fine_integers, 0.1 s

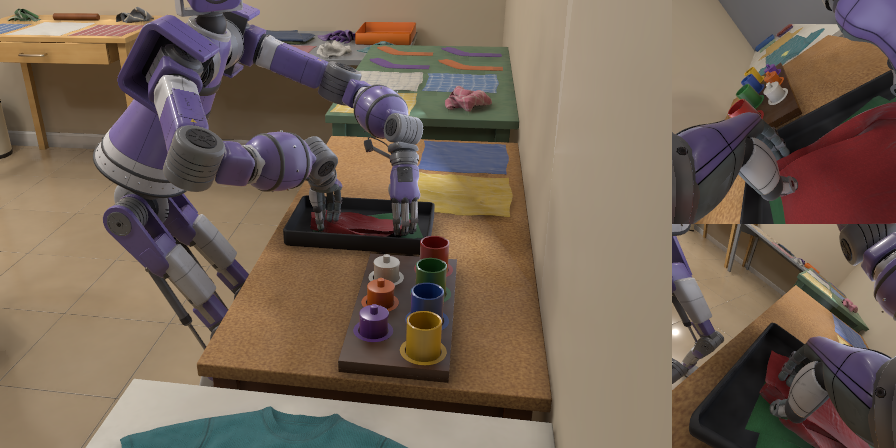R 366 -144 833, 0 0 -100, 2 100 0, 32, tips 15 23 125, 21 71 126, 4 69 125, -12 66 122. L 545 -154 835, 0 0 -100, -16 99 0, 32, tips 15 -23 124, 21 -71 125, 4 -69 125, -13 -68 122. Base. Camera 665 -1586 1541, -16 88 -44, 99 17 -2
36594,-14419,83336,-288,-31412,45,3171,1505,2330,12460,2085,7073,12560,420,6930,12531,-1227,6641,12196,54461,-15443,83474,-2516,31296,-61,3186,1480,-2308,12397,2070,-7093,12502,414,-6894,12467,-1260,-6791,12182,0,0,0

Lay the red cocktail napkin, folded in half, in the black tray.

36630,-14408,83332,-295,-31417,43,3298,1441,2279,12439,2098,7064,12513,402,7045,12534,-1279,7094,12193,54429,-15464,83468,-2509,31301,-61,3311,1453,-2280,12449,2053,-7093,12590,432,-7073,12451,-1291,-7135,12109,0,-1,0
